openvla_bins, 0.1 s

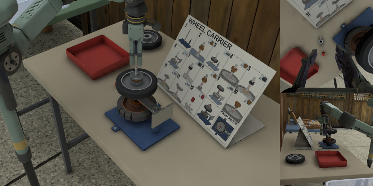R -12 -137 1296, 0 76 65, -5 65 -76, 53. Base. Camera 915, 0 -75 -66

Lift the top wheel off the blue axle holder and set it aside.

128 123 110 128 128 128 112 128 128 128
